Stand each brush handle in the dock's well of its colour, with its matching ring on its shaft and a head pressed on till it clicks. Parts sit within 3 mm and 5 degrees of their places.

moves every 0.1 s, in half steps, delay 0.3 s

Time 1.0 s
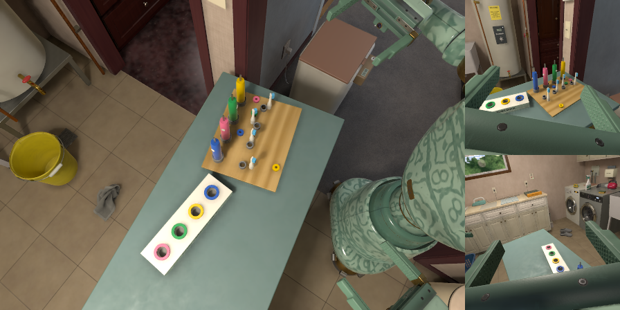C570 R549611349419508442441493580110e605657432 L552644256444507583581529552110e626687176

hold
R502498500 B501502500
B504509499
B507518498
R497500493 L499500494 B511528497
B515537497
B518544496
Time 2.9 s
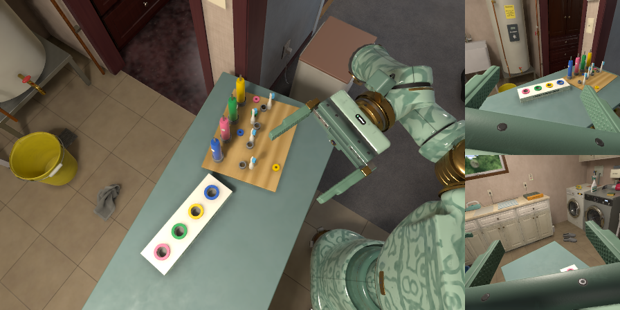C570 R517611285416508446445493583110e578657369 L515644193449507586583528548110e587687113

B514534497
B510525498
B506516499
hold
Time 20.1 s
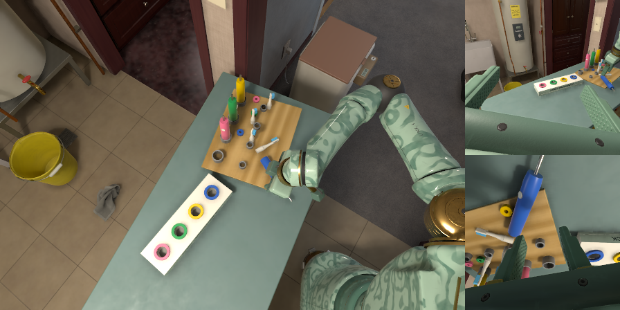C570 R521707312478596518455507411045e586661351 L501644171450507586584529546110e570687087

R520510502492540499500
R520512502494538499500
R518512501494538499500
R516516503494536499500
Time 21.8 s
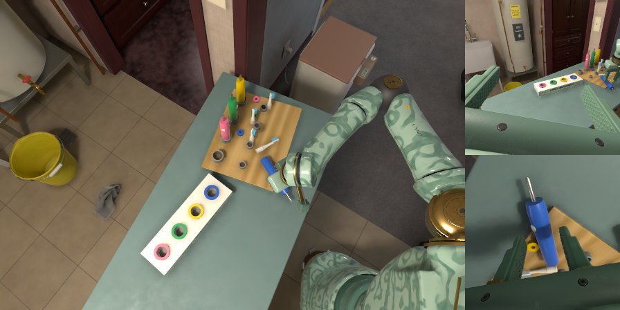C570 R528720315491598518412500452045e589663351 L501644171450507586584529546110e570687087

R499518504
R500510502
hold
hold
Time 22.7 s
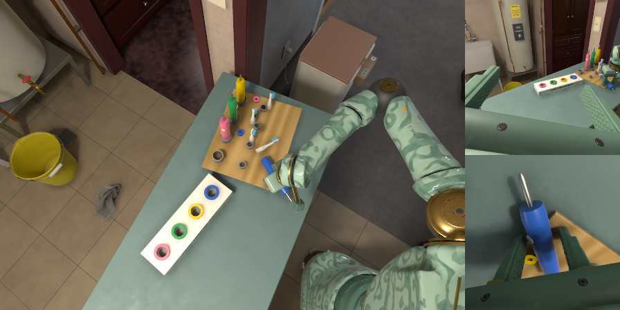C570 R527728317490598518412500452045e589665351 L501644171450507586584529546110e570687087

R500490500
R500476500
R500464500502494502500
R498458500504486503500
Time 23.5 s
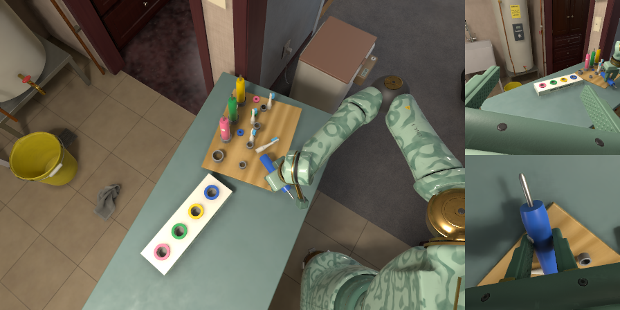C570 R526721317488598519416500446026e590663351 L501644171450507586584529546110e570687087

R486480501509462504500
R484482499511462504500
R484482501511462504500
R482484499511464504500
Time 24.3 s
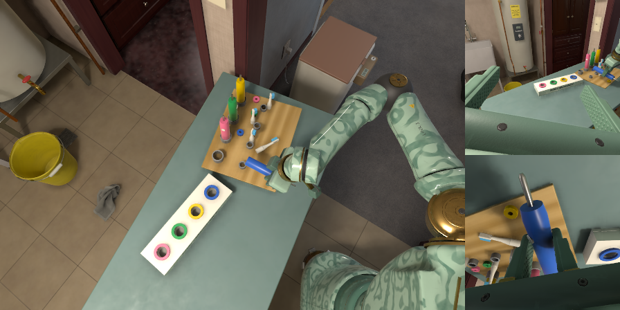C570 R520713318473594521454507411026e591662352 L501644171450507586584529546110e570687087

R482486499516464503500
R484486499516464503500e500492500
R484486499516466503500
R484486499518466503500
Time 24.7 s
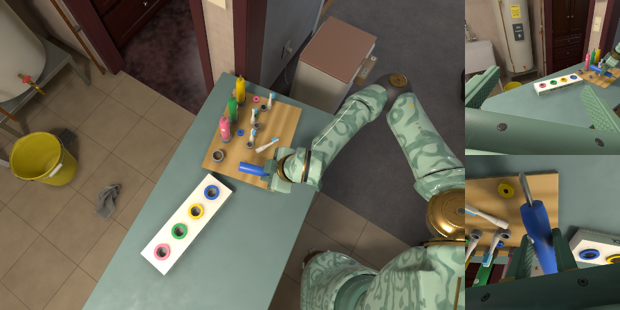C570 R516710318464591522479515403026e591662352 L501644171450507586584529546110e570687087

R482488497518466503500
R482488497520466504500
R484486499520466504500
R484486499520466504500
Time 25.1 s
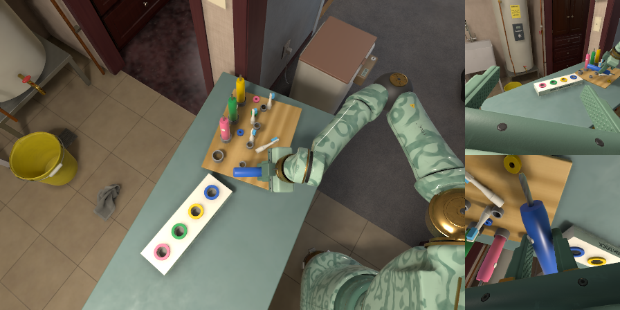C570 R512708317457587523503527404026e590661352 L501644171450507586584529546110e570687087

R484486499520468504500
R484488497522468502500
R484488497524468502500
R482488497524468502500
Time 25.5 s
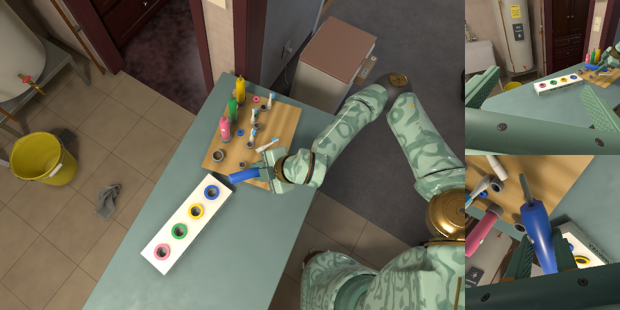C570 R508705317449583524525540412026e590661352 L501644171450507586584529546110e570687087

R482488497524468504500
R484486499524470504500
R484486497524470502500
R484486497526470503500
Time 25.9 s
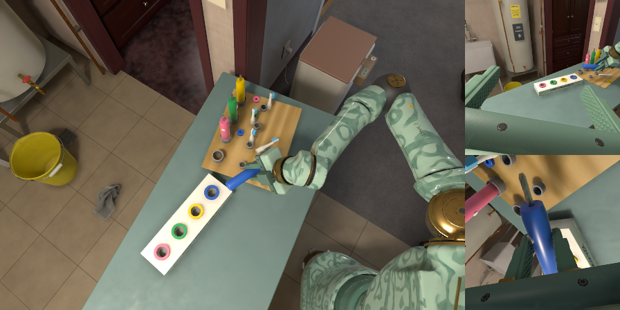C570 R505703317443578525544554428026e590662351 L501644171450507586584529546110e570687087

R484488497526472503500
R484488497526472503500
R484488497528472503500
R484486497528472503500
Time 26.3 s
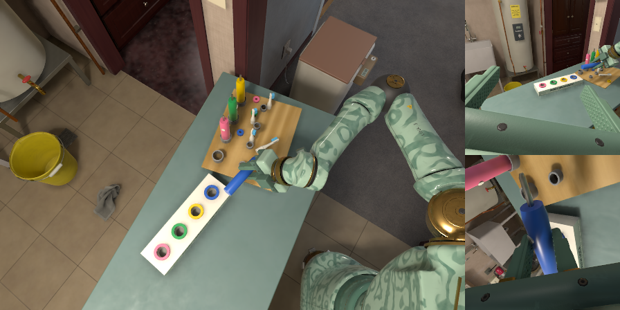C570 R501701316436573525556566450026e589662351 L501644171450507586584529546110e570687087

R485486495528474503500
R483486495530474502500
R484488497530474502500
R484488497530474503500
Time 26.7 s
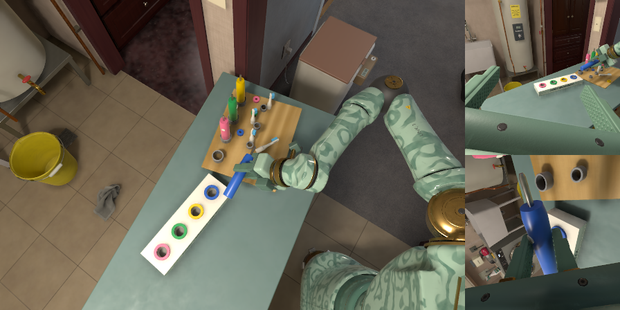C570 R498699316430567525562575477026e589663351 L501644171450507586584529546110e570687087

R484488497530476503500
R485488495530476502500
R485488495532478502500
R483488495532478504500
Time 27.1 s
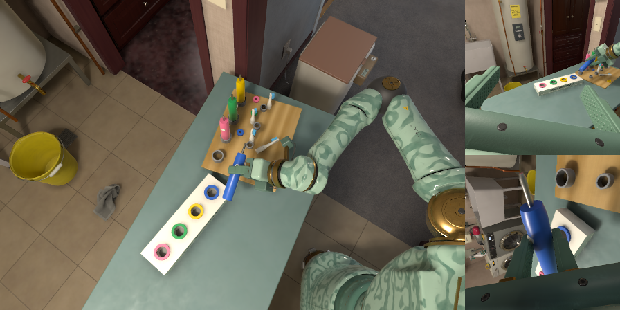C570 R494696315424560525563577505026e588664351 L501644171450507586584529546110e570687087

R483488495532478504500
R485488495532478502500
R489490496526484501500
R494494497
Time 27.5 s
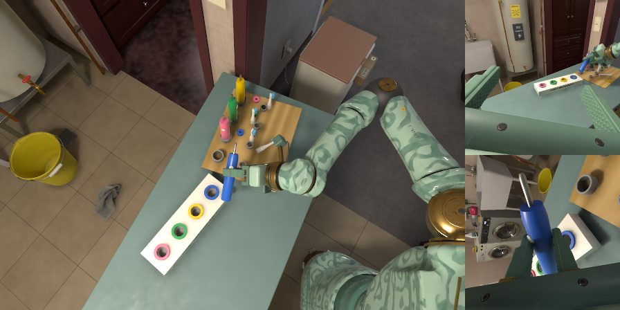C570 R490694314419553525559574533026e586664350 L501644171450507586584529546110e570687087

hold
R502498500500500502500
R502498500
hold
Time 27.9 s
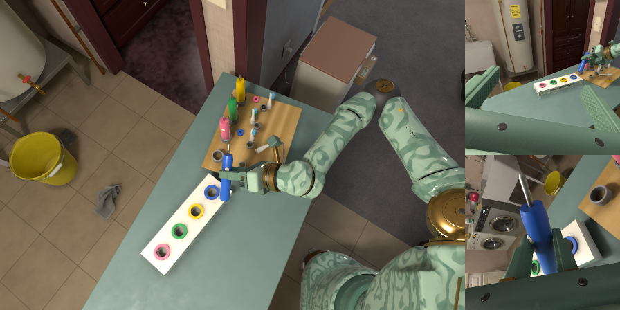C570 R488693313417549525555568549026e585665350 L501644171450507586584529546110e570687087

hold
R492494497514492501500
R485490495528484501500e490494498
R483488493534482502500
R483488493534482502500
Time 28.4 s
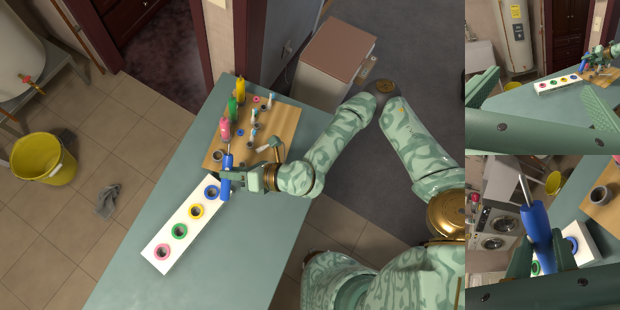C570 R488693313416549525554568549026e585665350 L501644171450507586584529546110e570687087

R483490493534482502500
R481492492536482503500
R481492492536484503500
R481492492536486505500
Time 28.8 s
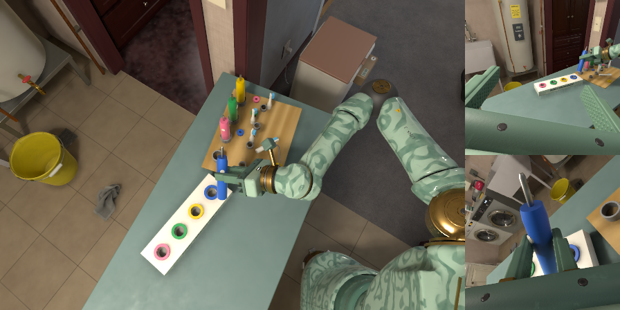C570 R484691312413542525547556568026e583665349 L501644171450507586584529546110e570687087

R481496490536486505500
R482500489536486503500
R484504489536488503500
R486508489536488503500
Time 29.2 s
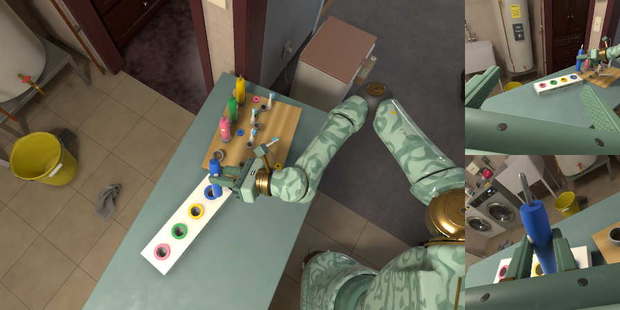C570 R480690311409534525537536585026e580666349 L501644171450507586584529546110e570687087

R488516490532490502500
R491524492526492503500
R495528493516494503500
R500528498
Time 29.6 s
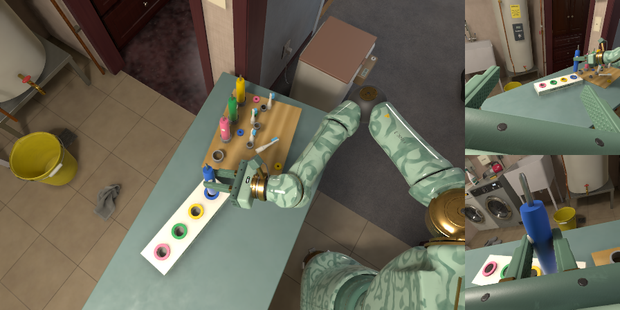C570 R476691309407526524528513595026e577668347 L501644171450507586584529546110e570687087

R502516500
R502506500
hold
hold
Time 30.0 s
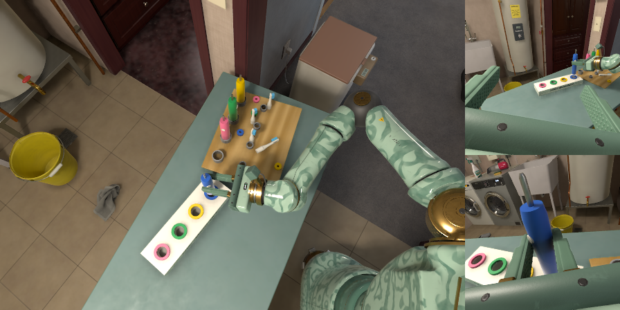C570 R475697307405522523524501597026e576671346 L501644171450507586584529546110e570687087

hold
R500502500
R500506500
R502510498
R502510498
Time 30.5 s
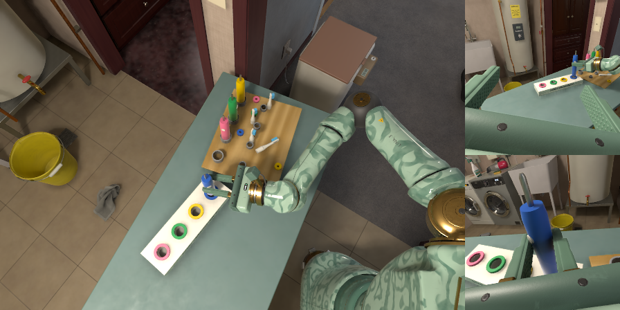C570 R475698308405522523524501597026e576671346 L501644171450507586584529546110e570687087

R502510498502500500500
R500510500
R500510500
R500508500
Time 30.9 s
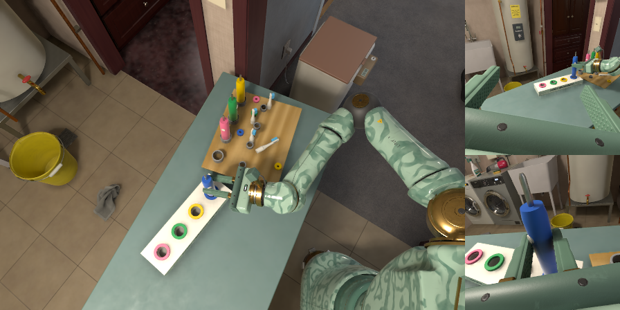C570 R475700308405522523524501597026e576672345 L501644171450507586584529546110e570687087

R502508500
R502510500
R502510500
R502510500
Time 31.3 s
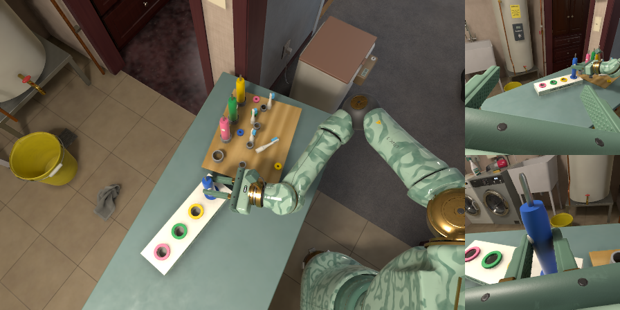C570 R475702307405522523524500597026e575673345 L501644171450507586584529546110e570687087

R500510498
R500510498
R502508500
R502508500
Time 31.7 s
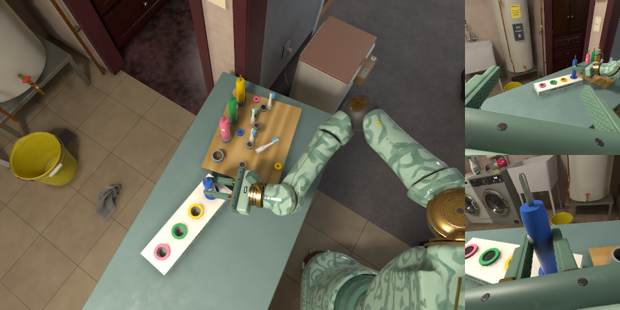C570 R475705308405522523524500597026e576674345 L501644171450507586584529546110e570687087

R502510500e494498499
R500510500
R500510500
R502510500500500500525
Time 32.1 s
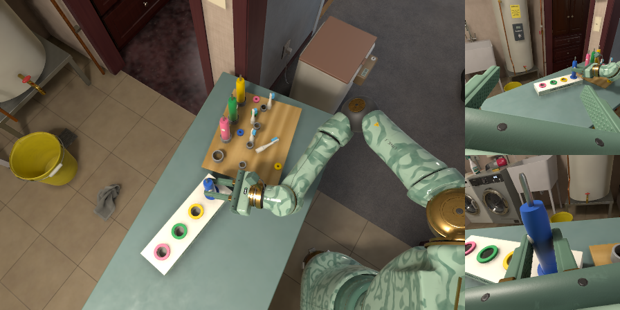C570 R475707307405522523524500597026e575675344 L501644171450507586584529546110e570687087

R502506498
hold
hold
hold
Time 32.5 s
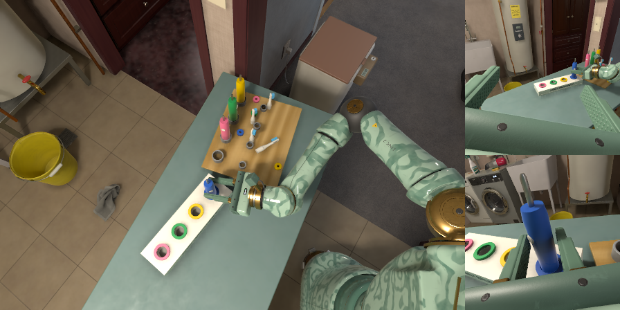C570 R475709308405522524524500597050e575675344 L501644171450507586584529546110e570687087

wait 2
R513496498
R529492497498502500500
R553488508497508495500
R567484523494516491500
R563482542492524486500
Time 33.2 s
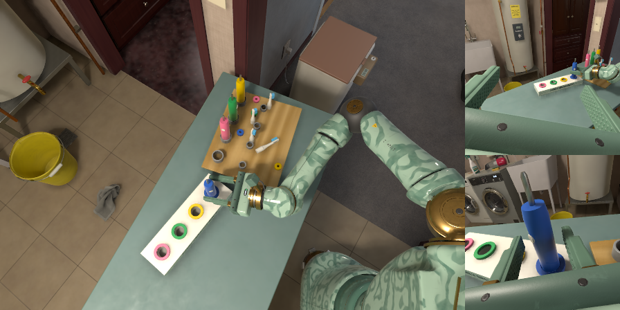C570 R476709307405522523524500597051e575675344 L501644171450507586584529546110e570687087

R551482556491530484500
R536486568491532482500
R525486572489532482500
R515488574489532484500
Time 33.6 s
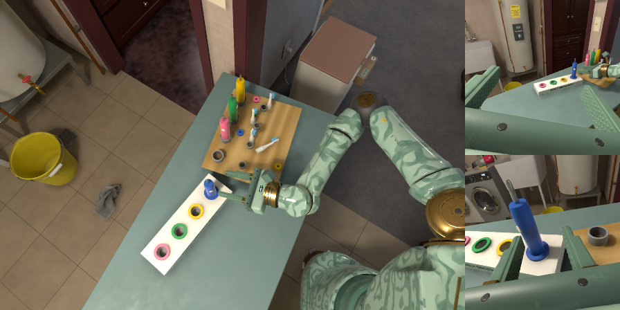C570 R488706311410528532534502594051e582673348 L501644171450507586584529546110e570687087

R507488572489532484500
R503488574489532482500
R501486573491530482500
R498486575491528484500
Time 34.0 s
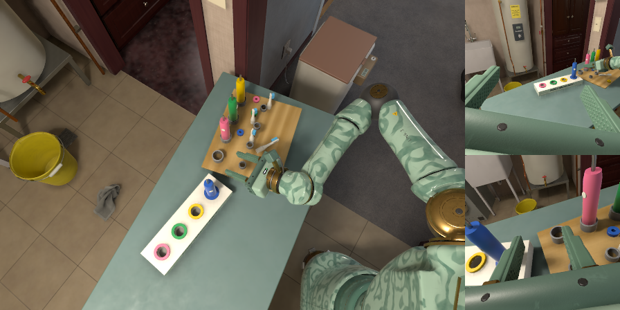C570 R493704326423542548554504584051e586668350 L501644171450507586584529546110e570687087

R495486572492524486500e492482501
R492492553495516493500
R492502533
R495504515
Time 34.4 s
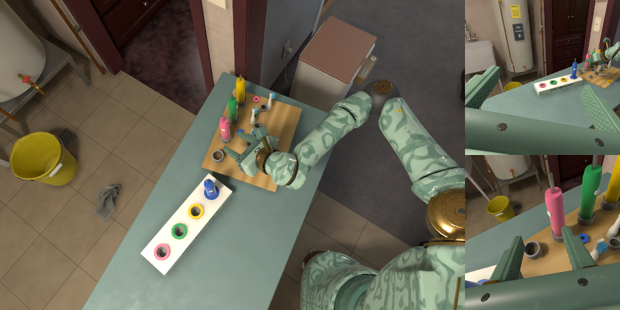C570 R493701341440554559571501570051e585665350 L501644171450507586584529546110e570687087

hold
hold
hold
R493506507
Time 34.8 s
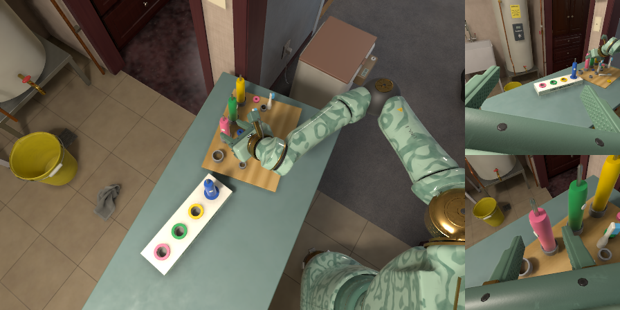C570 R492701349446557562576501565051e584664350 L501644171450507586584529546110e570687087

R485514516
R480522523500498500500
R476526528
R479524527
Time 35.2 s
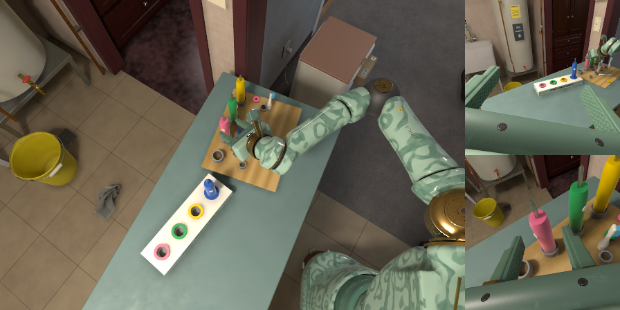C570 R491702350446557562576501565051e584664350 L501644171450507586584529546110e570687087

R482518519
R490510512
R495504507
hold
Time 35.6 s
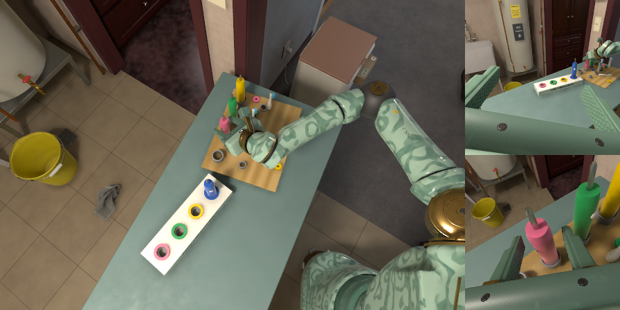C570 R486707356446557562575500566051e582666349 L501644171450507586584529546110e570687087

hold
hold
R502500500500500500460
R502500500500500500460
R500500500500500500460
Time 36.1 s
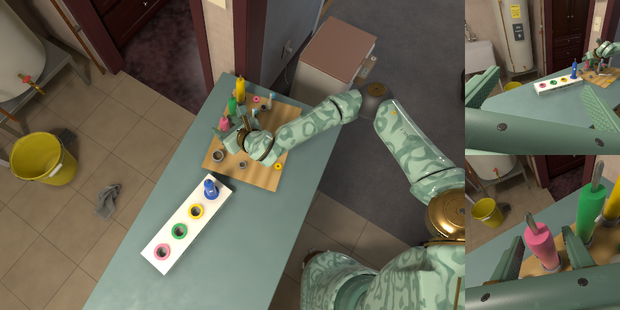C570 R485708357446557562575501566051e581666349 L501644171450507586584529546110e570687087

R500498500500500500490
R500490500500500500490
R500478500500500500490
R500452498502498500500
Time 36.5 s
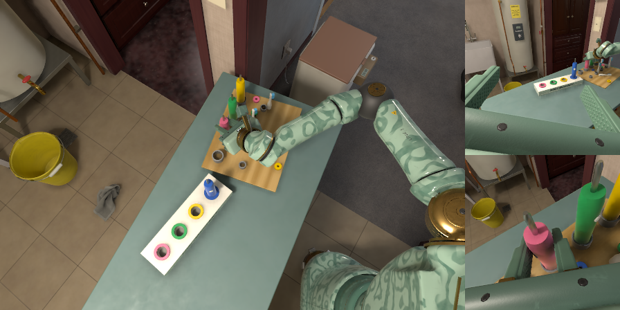C570 R485708357446557562575501566027e581666349 L501644171450507586584529546110e570687087

R503424496502496500500
R496402487500492500500
R487398471500488500500
R475410447500486500500
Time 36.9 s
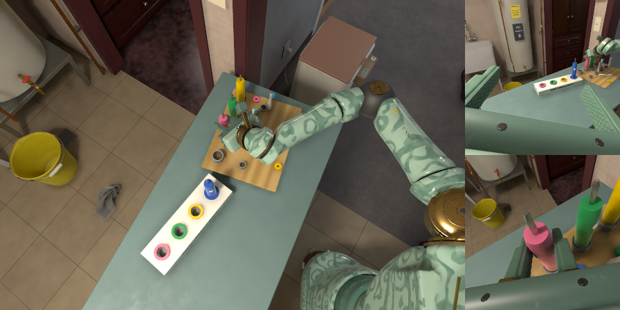C570 R485702357445557561575500567027e582665349 L501644171450507586584529546110e570687087

R465430426500484500500
R455448412500482500500e445490480
R450462405502482502500e440492475
R449474401502482502500
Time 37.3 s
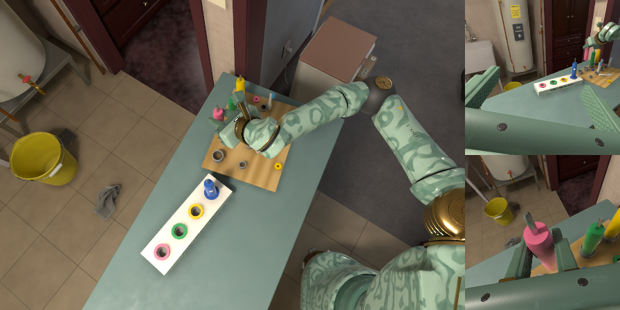C570 R481683349440558556569500573027e580661349 L501644171450507586584529546110e570687087

R449484399500480500500
R449488399500480500500
R449492399500480500500
R449498399500480500500
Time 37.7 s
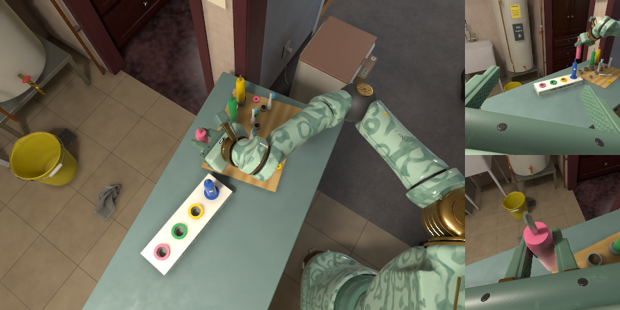C570 R471676329433557548558500581027e567659344 L501644171450507586584529546110e570687087

R449502399500478502500
R449506399500478502500
R449510399500480502500
R451514400500482500500
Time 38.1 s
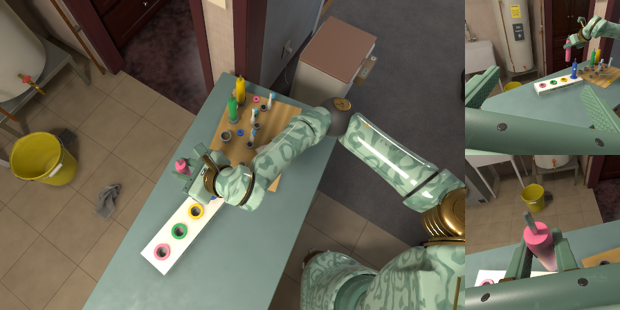C570 R460675309428557538546499589027e554660335 L501644171450507586584529546110e570687087

R453520400500482500500
R455528400500480500500
R459536405500482502500
R465546416500484502500
